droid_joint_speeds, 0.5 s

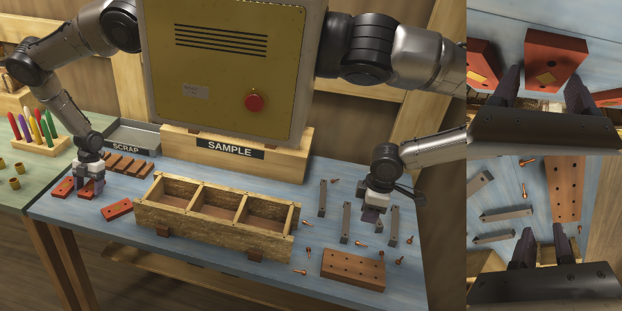R joints 46 78 -122 136 17 -56 -4, 130 -345 188, 1 0 -100, -100 -1 -1, 27. L joints 14 69 -85 79 78 -40 15, 126 552 23, -34 -1 -94, 2 -100 0, 66. Torso joints 632. Base. Camera -639 -188 888, 77 22 -60, 30 -95 2

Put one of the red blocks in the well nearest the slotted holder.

[0.00, 0.00, 0.00, 0.00, 0.00, 0.00, 0.00, 0.71, 0.00, -0.01, 0.00, -0.01, 0.02, 0.00, -0.02, 0.72, 0.000, 0.000, 0.000, 0.000]
